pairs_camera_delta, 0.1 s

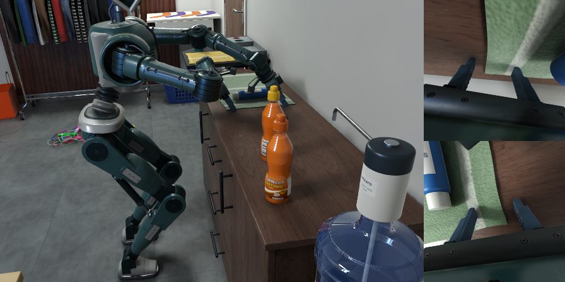R 83 -148 1547, 52 70 48, 16 48 -87, 66. L 305 -172 1575, 59 70 40, -1 -49 87, 65. Base. Camera 1374, -4 -90 -44

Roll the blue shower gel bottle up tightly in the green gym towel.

R: position x=+0 y=+5 z=+6 rotation rx=+0.3 ry=-0.5 rz=+0.9 grip=-40 | L: position x=+0 y=+4 z=+7 rotation rx=+0.5 ry=-0.2 rz=+0.5 grip=-40 | base forward=+0 left=+0 turn_left=-0.1
